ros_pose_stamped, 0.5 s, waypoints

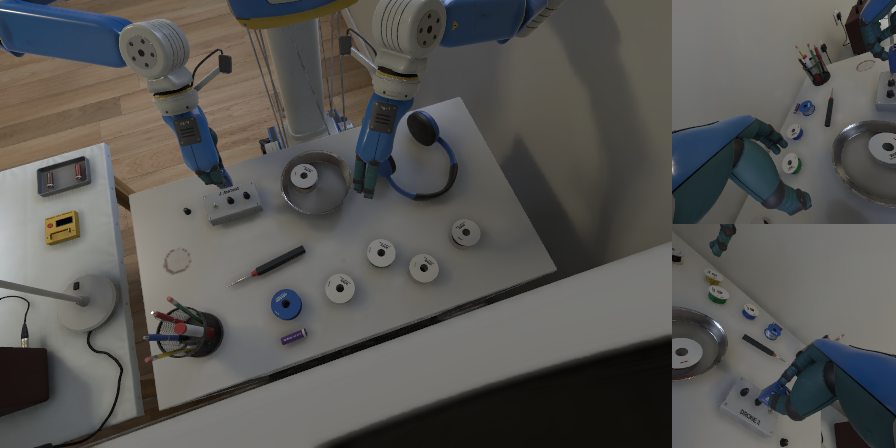R 460 -263 127, 0 1 -100, 100 -9 0, 5, tips 15 33 124, 16 60 125, 7 45 63. L 553 -9 168, 0 0 -100, -84 54 0, 69, tips 15 -5 125, 21 -89 125, 4 -89 125. Base. Camera 827 -146 708, -34 9 -94, 31 95 -2
right_pose: {position: {x: 0.4601, y: -0.2633, z: 0.1275}, orientation: {x: -0.739, y: -0.673, z: -0.002, w: 0.003}}
right_gripper: {position: 0.0046}
right_thumb: {thumb_x: 0.0152, thumb_y: 0.0327, thumb_z: 0.1237}
right_index: {index_x: 0.0160, index_y: 0.0600, index_z: 0.1251}
right_middle: {middle_x: 0.0066, middle_y: 0.0446, middle_z: 0.0627}
left_pose: {position: {x: 0.5533, y: -0.0093, z: 0.1679}, orientation: {x: 0.481, y: -0.877, z: 0.000, w: 0.000}}
left_gripper: {position: 0.0693}
left_thumb: {thumb_x: 0.0152, thumb_y: -0.0047, thumb_z: 0.1245}
left_index: {index_x: 0.0213, index_y: -0.0888, index_z: 0.1254}
left_middle: {middle_x: 0.0040, middle_y: -0.0894, middle_z: 0.1255}
base: {forward: 0.0000, left: 0.0000, turn_left: 0.000}

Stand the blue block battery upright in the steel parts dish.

right_pose: {position: {x: 0.4877, y: -0.1364, z: 0.1227}, orientation: {x: -0.762, y: -0.648, z: 0.001, w: 0.002}}
right_gripper: {position: 0.0000}
right_thumb: {thumb_x: 0.0163, thumb_y: 0.0443, thumb_z: 0.1201}
right_index: {index_x: 0.0177, index_y: 0.0482, index_z: 0.1213}
right_middle: {middle_x: 0.0066, middle_y: 0.0446, middle_z: 0.0626}
left_pose: {position: {x: 0.5984, y: 0.0460, z: 0.1912}, orientation: {x: 0.481, y: -0.877, z: 0.000, w: 0.000}}
left_thumb: {thumb_x: 0.0152, thumb_y: -0.0045, thumb_z: 0.1245}
left_index: {index_x: 0.0213, index_y: -0.0890, index_z: 0.1254}
left_middle: {middle_x: 0.0041, middle_y: -0.0898, middle_z: 0.1255}
base: {forward: 0.0001, left: 0.0002, turn_left: 0.001}
